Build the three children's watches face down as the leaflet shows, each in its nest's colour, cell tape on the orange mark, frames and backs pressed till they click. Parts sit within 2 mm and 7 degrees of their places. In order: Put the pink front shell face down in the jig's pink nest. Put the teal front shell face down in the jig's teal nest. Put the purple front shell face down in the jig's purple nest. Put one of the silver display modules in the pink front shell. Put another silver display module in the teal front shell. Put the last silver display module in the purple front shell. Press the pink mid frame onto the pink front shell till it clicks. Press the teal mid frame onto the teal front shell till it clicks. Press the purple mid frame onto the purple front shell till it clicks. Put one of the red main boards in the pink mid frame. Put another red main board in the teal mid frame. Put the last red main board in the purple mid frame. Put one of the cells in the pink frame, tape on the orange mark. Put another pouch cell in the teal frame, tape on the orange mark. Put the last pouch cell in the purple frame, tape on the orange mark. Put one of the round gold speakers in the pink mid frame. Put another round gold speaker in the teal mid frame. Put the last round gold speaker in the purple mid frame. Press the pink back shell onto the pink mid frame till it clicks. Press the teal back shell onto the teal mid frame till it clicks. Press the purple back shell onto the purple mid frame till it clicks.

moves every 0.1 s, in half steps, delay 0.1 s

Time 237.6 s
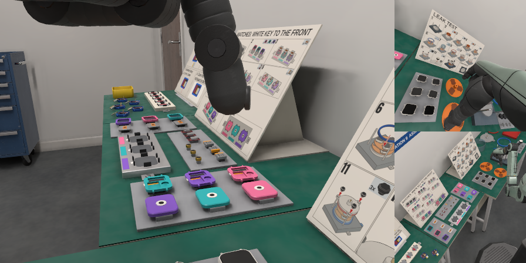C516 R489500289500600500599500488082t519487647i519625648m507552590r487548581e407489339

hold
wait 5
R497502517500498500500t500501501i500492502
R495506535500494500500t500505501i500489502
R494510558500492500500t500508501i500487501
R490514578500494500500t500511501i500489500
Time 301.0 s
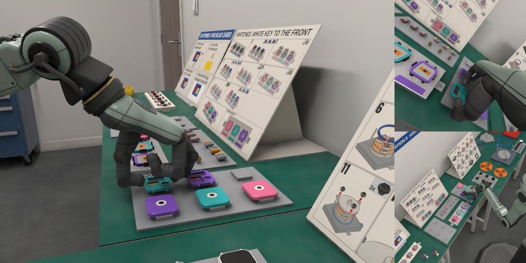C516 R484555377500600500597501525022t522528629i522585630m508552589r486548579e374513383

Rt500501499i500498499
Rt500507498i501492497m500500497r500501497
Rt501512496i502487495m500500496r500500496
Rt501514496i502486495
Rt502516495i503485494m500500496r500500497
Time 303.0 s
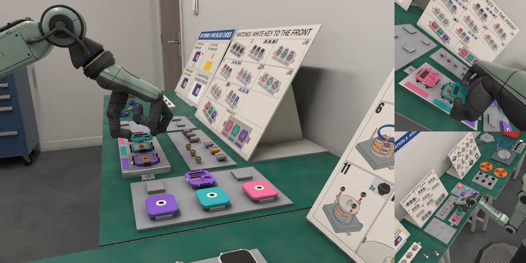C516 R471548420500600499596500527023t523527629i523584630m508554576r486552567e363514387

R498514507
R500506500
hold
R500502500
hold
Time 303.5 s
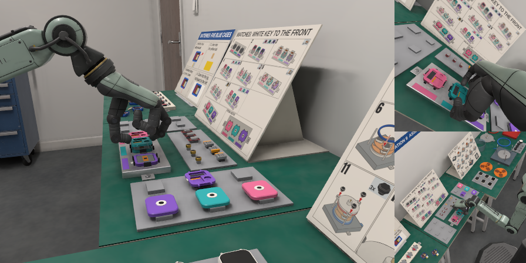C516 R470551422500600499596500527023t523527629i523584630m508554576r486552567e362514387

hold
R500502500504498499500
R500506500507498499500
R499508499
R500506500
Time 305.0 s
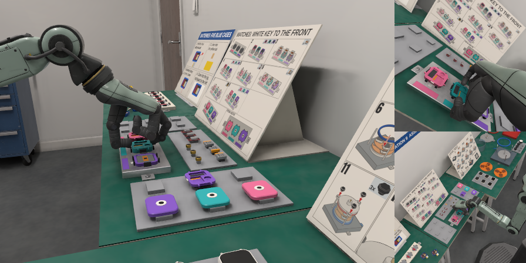C516 R470554422502600503596498527023t523528627i523586630m508554576r486552567e360514386

R500498500
hold
hold
Rt500508498i501492498
R500498500t500499500i500499500
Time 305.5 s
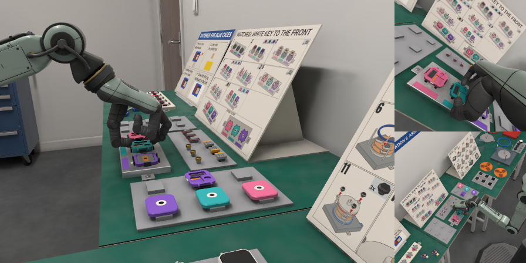C516 R470553422500600503596499527022t523528629i523585630m508554576r486552567e361514386

Ri500501500
R500496500
R501484499t500498500i500502500
R506474492500498500500t499496500i499503500m500499504r500498504
R521472472i499503500m500499507r500498506
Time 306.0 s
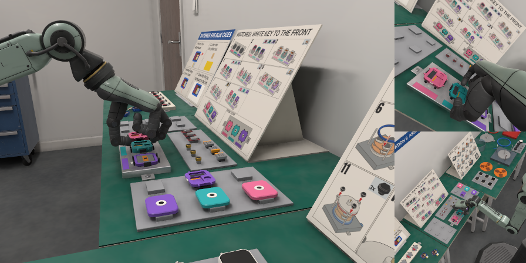C516 R470551421500600503596499528025t523526629i523586631m508554576r486552567e362514386

R537474452m500500508r500499506
R550480437m500500507r500499507
R559486426499498501500m500500506r500499506
R561492421497498500500m499499505r500498505
R561496421r500499503
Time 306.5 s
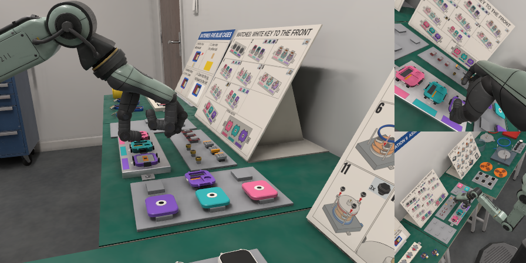C516 R483545405500600502596500529028t522523629i522589631m508553587r486549577e374513386

R559500423497500500500m500500502
R558504421
R553508428
R546510441499500499500
R532512459496498498500
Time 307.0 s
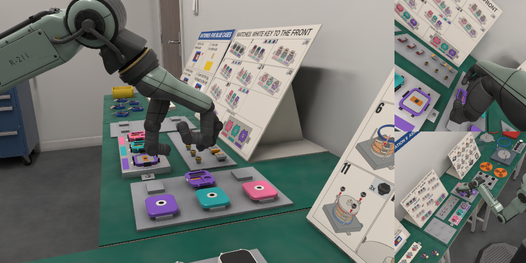C516 R498547384499600501595500530028t522523629i522589631m508553590r486548580e390509381

R519514477
R509508489
hold
hold
hold
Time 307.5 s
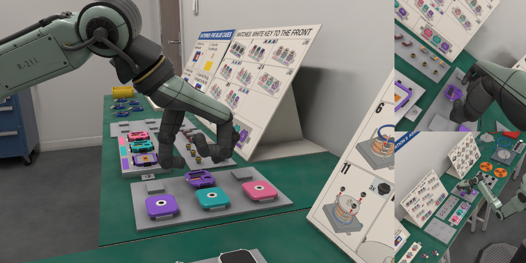C516 R502549379500600500595500531028t522523629i522589631m508553590r486548580e392508380

R500510503
R501518507
R500522508
R501520507501502499500
R500518506
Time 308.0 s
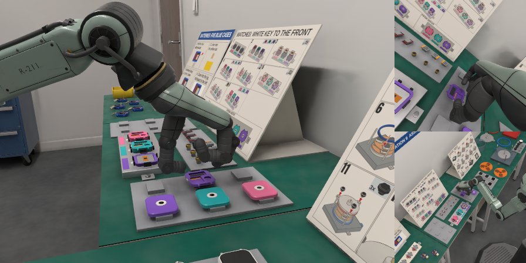C516 R502552381500600500595500530028t522523629i522589631m508553590r486548580e391509381

R499516501500500500500
R500510500
R501506499
R500502500
hold
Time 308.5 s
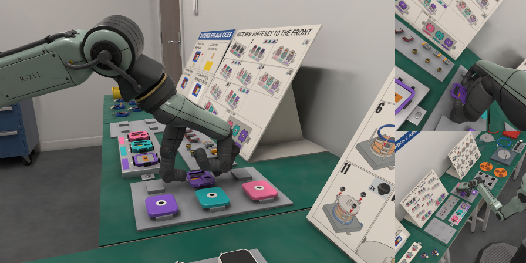C516 R502556381500600500595500530028t522523629i522589631m508553590r486548580e391509381

hold
hold
Rt500503500i500496500
Rt500505500i500495500
Ri500495500
Rt500504500i500495500
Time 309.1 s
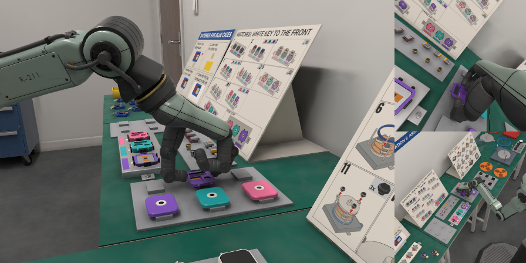C516 R502556381500600500595500530023t522527629i522585631m508553590r486548580e391509381

Rt500501499i500498499
Rt501506498i502492497m500500497r500500497
Rt501512496i502487495m500499496r500500496
Rt501514495i502486494
Rt501516495i502485494m500500496r500500497
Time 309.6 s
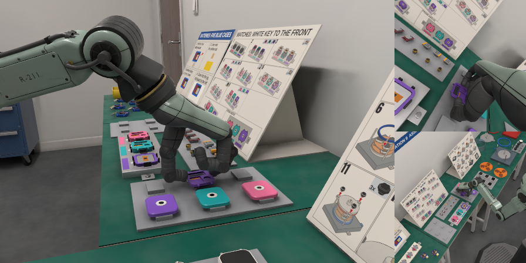C516 R502555381500600500595500530022t522527629i522584630m508552586r486548576e391509381

Rm500500496r500500497
R500494500m500500496r500500497
R500482500m500500496r500501497
R491470508m500500496r500501497
R474462522500502500500
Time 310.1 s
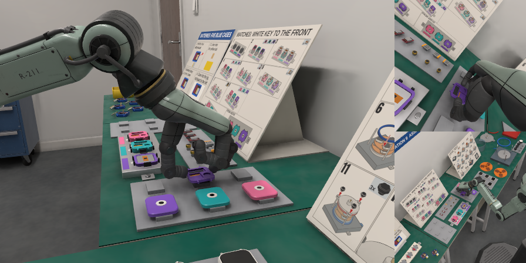C516 R501552382500600500595500530022t522527629i523584630m508552580r486549571e390509381

R455466537m500501497r500501497
R440476548500502500500
R430488554500504500500
R429498559m500501498r500502498
R433506554501502501500
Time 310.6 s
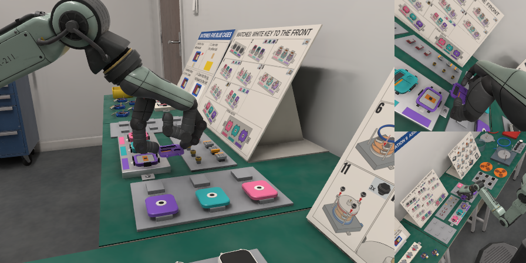C516 R485546395501600500596499527023t522527630i523584630m508553576r486551568e374513385

R442514546
R458518534500502503500
R477522519
R491520508
R499512501
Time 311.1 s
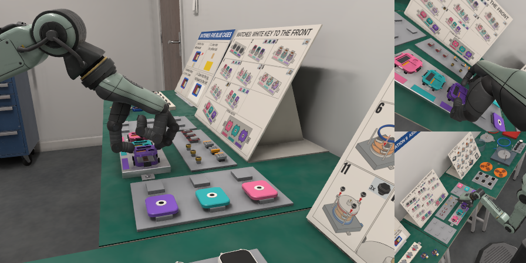C516 R475551403500600499597500526023t522527630i523584630m508554575r486552567e364513386

R500504500
hold
hold
R500504500504498499500
R501508499509496497500
R500508497
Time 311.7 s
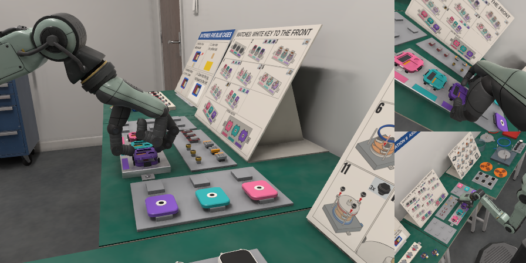C516 R476552403501600502596499527023t522527630i523584630m508554575r486552567e363514386

R500508500
R499510501
R497512500
R497518500
R496524498
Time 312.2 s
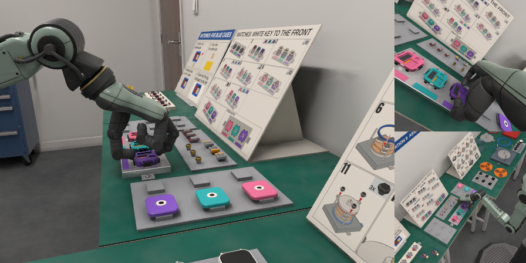C516 R476553403501600504596498527023t522527629i522584631m508554575r486552567e363513386

R496530498
R496532498
R497530500
R497528500
R500514500
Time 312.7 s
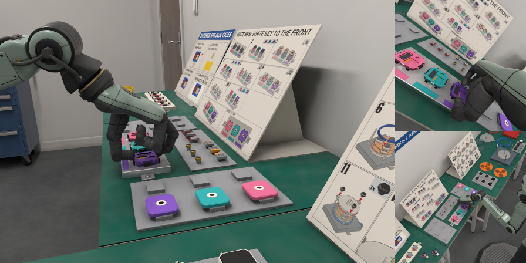C516 R475554403502600504596497527023t522528627i522585630m508554575r486552567e362513386

R500502500
R500500500
hold
R500502500
hold
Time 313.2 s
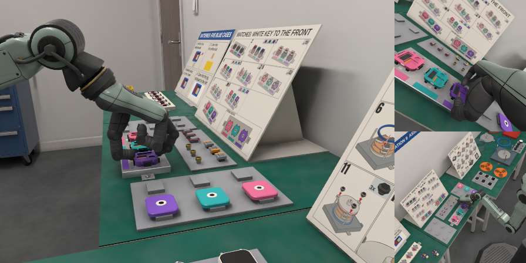C516 R475553403501600504596498527023t522527629i522585631m508554575r486552567e363514386

Rt501512497i502488496
R500502500t500504499i500496499
R500500500t500499500i500501500
hold
R500496500t500498500i500502500
R501484501i500502500m500500501r500500501
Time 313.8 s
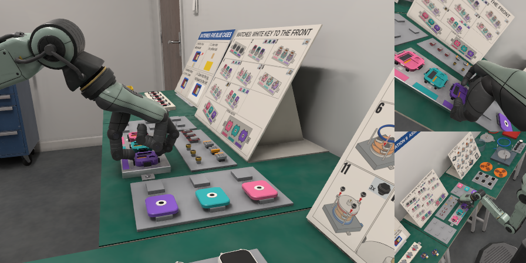C516 R475553403501600504596498527024t522527629i522585631m508554575r486552567e363514386

R505474509501500501500t500497500i500504500m500499506r500498505
R516472532m500499507r500498506
R528474556501500501500m500500507r500499506
R539480573503502503500m500500507r500499507
R544488585504502502500m500500506r500499506
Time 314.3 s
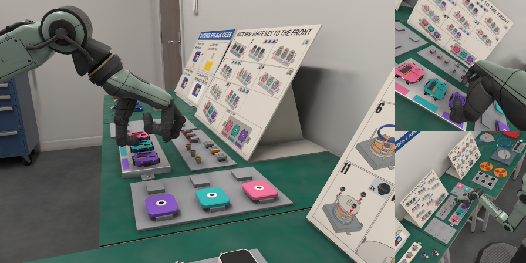C516 R480547412500600505596499527029t522523629i522589631m508553583r486550574e372513388

R545494589503500500500m500499505r500498505
R544498588503500500500
R540502581504500502500
R535506569
R527508549504502499500
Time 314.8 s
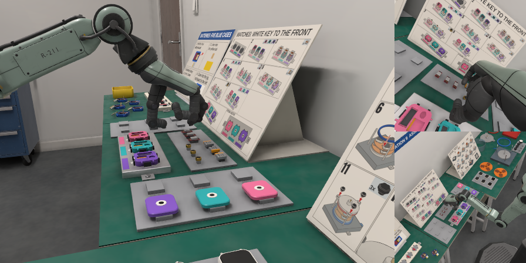C516 R492546435498600507596500526028t522523629i522589631m508552589r486548580e387510395

R516510532
R505506514
hold
hold
hold
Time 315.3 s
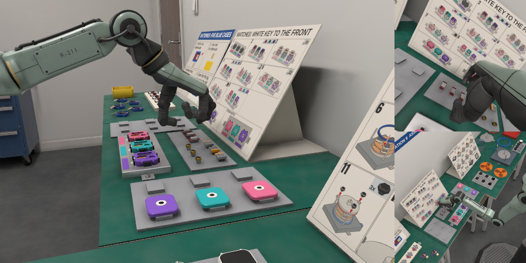C516 R495548442498600509597499526028t522523629i522589631m508552589r486548580e389509396

R501502501t500502500i500498500
R501504504t500506500i500494500
R503506506t500509500i501491500
R503506503t500511500i501490500
R503506503500498500500t500509500i501495500
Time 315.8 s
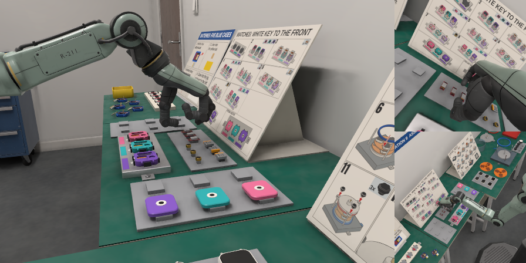C516 R495549442498600509597499526018t522530629i523582631m508552589r486548580e389509396

R501506504t500506500i501495500
R503506506t500495499i500497499
R503506506t501502497i502489496m500500497r500501497
R501506504t500497500i500498500m500500501r500501500
R501506504t500502501r500500501
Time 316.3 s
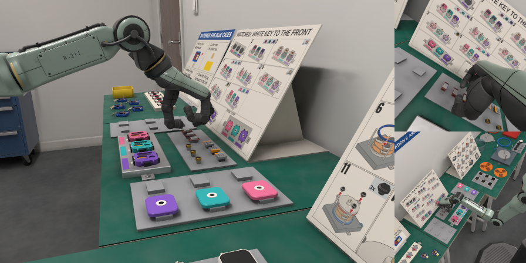C516 R496550444498600509596500526007t523535627i525572629m508552588r486549578e390509397

R501506504t499500501i499502502
R501506504t500508497i501493497m500500498r500500498
R503506503t500501500i500501500m499500500r501500500
R503506503500500503500t500501501r500500501
R501506504m500500501r500500501
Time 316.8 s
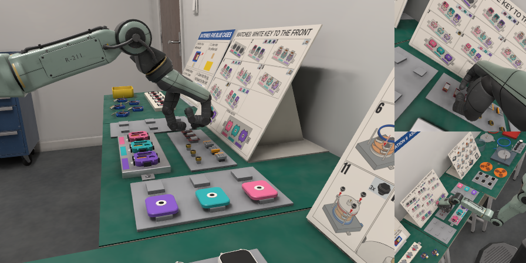C516 R497552445498600509596500526003t523539627i524571629m508552589r487548579e391508397

R503506503500498500500
R501510501
R500512500
R500510500
R500506500
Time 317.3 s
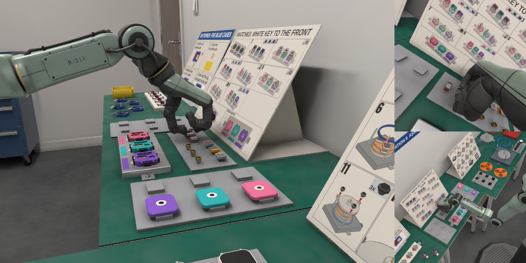C516 R497555445497600509596501527006t522538629i524575630m508552589r487549580e391508398

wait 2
R500500500
hold
Rt500503500i500499500
Rt500506500i500495501
Ri500495500
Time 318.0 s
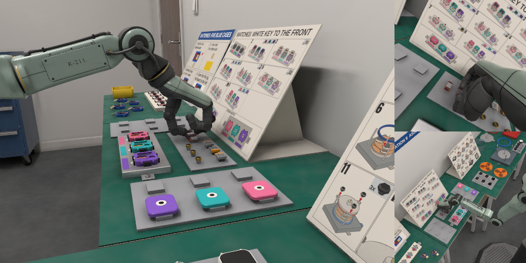C516 R497555445497600509596500527003t522541629i524573631m508552589r487549580e391508397

Ri501495500
Rt500499499i500499499
Rt500501498i500497498m500500499r500500499
Rt500502498i500496498m500500497r500500497
Rt501504498i501496498m500500496r500500496
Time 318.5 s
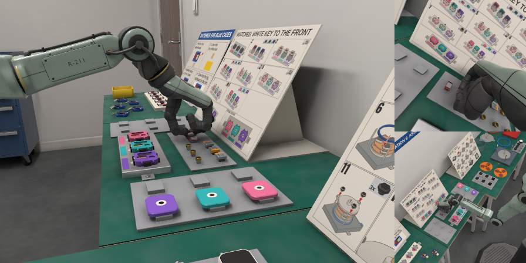C516 R497555445497600509596500527001t522541628i524571631m508552588r487549578e391508397

R500498500m500500496
R497486500t501505498i501495498m500500496r500500497
R492470500499502499500t501506498m500500496r500500497
R466462499496502496500m500500496r500500497
R438464495495502494500i501494497m500500496r500501497
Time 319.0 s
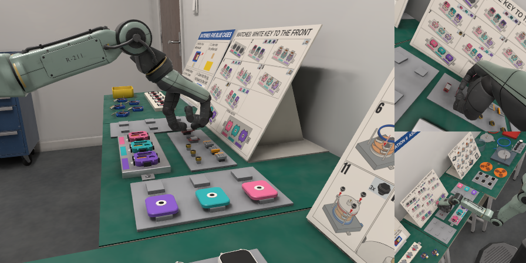C516 R494550445499600507596499526001t523542629i524570631m508552582r487549573e388509397

R414476493492502494500t500506497m500500496r500501497
R400488492492502494500
R403500495493502496500m500501497r500501497
R415510494493500496500
R444520495494500497500
